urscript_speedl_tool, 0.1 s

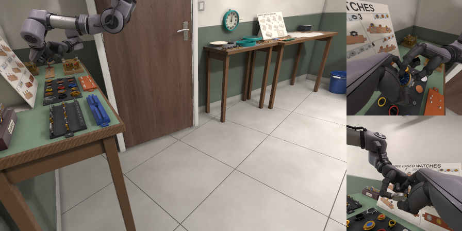R -620 187 1034, 6 57 -82, -58 -65 -49, 13, tips 15 27 124, 22 66 125, 5 44 75, -11 40 66, -27 37 59. L -614 202 1024, 23 77 59, 96 -7 -27, 23, tips 16 -21 108, 23 -72 109, 5 -45 63, -12 -42 56, -28 -40 51. Base. Camera 1197, -3 47 88, 100 6 0

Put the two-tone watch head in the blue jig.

speedl(in_tool([0.000, 0.000, 0.000, 0.00, 0.00, 0.00]), a=5) # right
rq_move(221) # right
set_thumb([0.000, 0.000, 0.000]) # right
set_index([0.000, 0.000, 0.000]) # right
set_middle([0.000, 0.000, 0.000]) # right
set_ring([0.000, 0.000, 0.000]) # right
set_little([0.000, 0.000, 0.000]) # right
speedl(in_tool([0.000, 0.000, 0.000, 0.00, 0.00, 0.00]), a=5) # left
rq_move(235) # left
set_thumb([0.000, 0.000, 0.000]) # left
set_index([0.000, 0.000, 0.000]) # left
set_middle([0.000, 0.000, 0.000]) # left
set_ring([0.000, 0.000, 0.000]) # left
set_little([0.000, 0.000, 0.000]) # left
set_base([0.000, 0.000, 0.00])
